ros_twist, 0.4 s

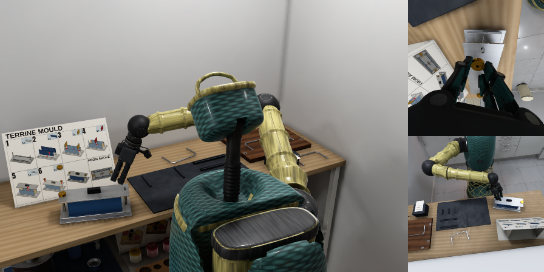R 683 151 148, 18 34 -92, -89 46 0, 27. Base. Camera -885 509 1073, 82 -38 -43, -41 -91 1

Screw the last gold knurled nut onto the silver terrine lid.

twist: {linear: {x: -0.004, y: 0.023, z: -0.014}, angular: {x: 0.01, y: -0.01, z: 0.12}}
gripper: {position: 0.001}
cmd_vel: {linear: {x: 0.000, y: 0.000}, angular: {z: 0.000}}
